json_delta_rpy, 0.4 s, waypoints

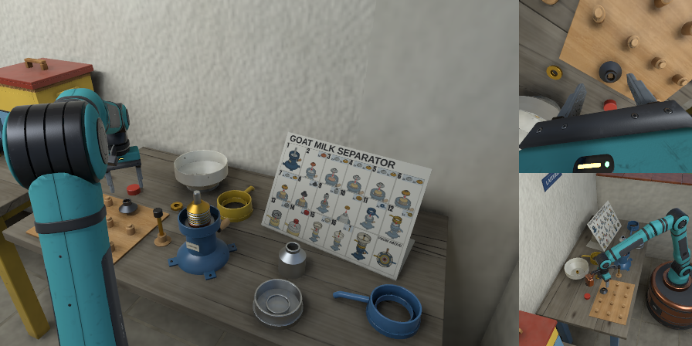R 634 454 105, 0 -1 -100, -71 71 0, 74. Camera -103 -332 724, 79 35 -50, 41 -91 0

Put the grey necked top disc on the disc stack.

{"arm": {"position": {"x": 3.0, "y": 16.6, "z": -80.2}, "rotation": {"roll": 0.4, "pitch": -0.1, "yaw": 0.0}}}
